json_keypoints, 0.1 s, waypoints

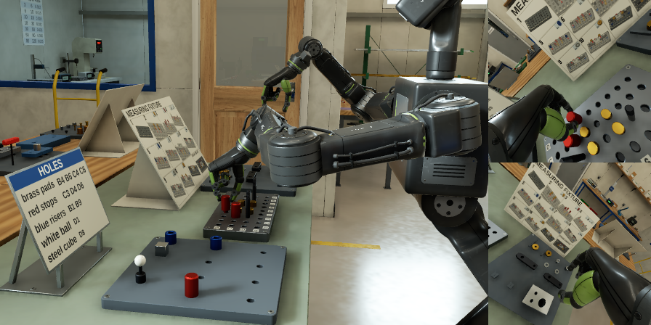R 432 -405 222, 0 0 -100, 100 9 0, 28, tips 15 17 124, 15 76 125, 6 44 75, -10 40 66, -21 39 60. L 511 35 44, 0 1 -100, -99 13 0, 8, tips 15 -31 124, 15 -63 125, 7 -44 63, -10 -42 56, -22 -42 51. Base. Camera 296 1172 399, 14 -96 -22, -99 -15 2
{"right": {"points": [431.2, -405.2, 342.3, 407.7, -406.8, 222.2, 455.7, -402.6, 222.4], "thumb": [15.2, 16.9, 124.4], "index": [15.1, 76.3, 125.5], "middle": [6.4, 43.9, 74.7], "ring": [-9.8, 40.1, 66.1], "little": [-21.0, 39.5, 59.7]}, "left": {"points": [510.8, 34.0, 164.5, 496.8, 36.6, 44.5, 524.6, 32.9, 44.5], "thumb": [14.9, -30.7, 123.8], "index": [15.3, -63.0, 125.0], "middle": [6.9, -44.4, 62.8], "ring": [-10.1, -42.3, 56.1], "little": [-21.7, -41.7, 51.2]}, "base": [0.0, 0.0, 0.000]}

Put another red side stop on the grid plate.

{"right": {"points": [431.4, -405.0, 342.3, 407.7, -406.6, 222.2, 456.0, -402.4, 222.4], "thumb": [14.6, 16.7, 124.7], "index": [15.4, 76.1, 125.4], "middle": [6.4, 44.0, 74.7], "ring": [-9.9, 40.1, 65.4], "little": [-20.7, 39.5, 59.7]}, "left": {"points": [511.0, 34.2, 156.0, 500.9, 36.3, 36.0, 520.7, 33.6, 35.9], "thumb": [16.1, -46.6, 119.3], "index": [17.5, -47.7, 120.4], "middle": [6.9, -44.5, 62.7], "ring": [-10.5, -41.8, 56.6], "little": [-21.1, -40.8, 51.8]}, "base": [-0.2, 0.3, 0.000]}
